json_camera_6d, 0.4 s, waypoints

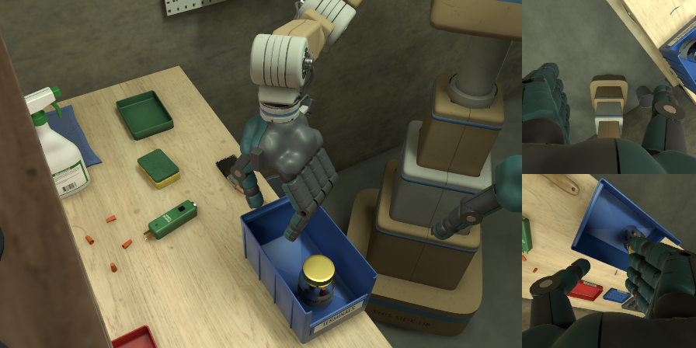R 32 53 856, 2 80 59, 87 28 -41, 67, tips 0 -48 180, 43 45 183, 14 45 183, -14 45 183, -43 45 183. L 382 103 759, 1 68 73, -96 -20 19, 156, tips 0 97 180, 43 -93 183, 14 -93 183, -14 -93 183, -43 -93 183. Camera 865, 0 -68 -73
{"right": {"position": [0.032, 0.053, 0.856], "rotation": [0.501, -0.523, 0.690, 0.865, 0.284, -0.413], "gripper": 0.067, "thumb": [0.000, -0.048, 0.180], "index": [0.043, 0.045, 0.183], "middle": [0.014, 0.045, 0.183], "ring": [-0.014, 0.045, 0.183], "little": [-0.043, 0.045, 0.183]}, "left": {"position": [0.382, 0.103, 0.759], "rotation": [-0.275, 0.705, -0.654, -0.961, -0.195, 0.194], "gripper": 0.156, "thumb": [0.000, 0.097, 0.180], "index": [0.043, -0.093, 0.183], "middle": [0.014, -0.093, 0.183], "ring": [-0.014, -0.093, 0.183], "little": [-0.043, -0.093, 0.183]}}

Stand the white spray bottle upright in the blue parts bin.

{"right": {"position": [-0.029, 0.005, 0.871], "rotation": [0.132, -0.631, 0.764, 0.982, 0.189, -0.014], "gripper": 0.070, "thumb": [0.000, -0.050, 0.180], "index": [0.043, 0.046, 0.183], "middle": [0.014, 0.046, 0.183], "ring": [-0.014, 0.046, 0.183], "little": [-0.043, 0.046, 0.183]}, "left": {"position": [0.382, 0.103, 0.759], "rotation": [-0.275, 0.704, -0.654, -0.961, -0.195, 0.195], "gripper": 0.156, "thumb": [0.000, 0.097, 0.180], "index": [0.043, -0.093, 0.183], "middle": [0.014, -0.093, 0.183], "ring": [-0.014, -0.093, 0.183], "little": [-0.043, -0.093, 0.183]}}
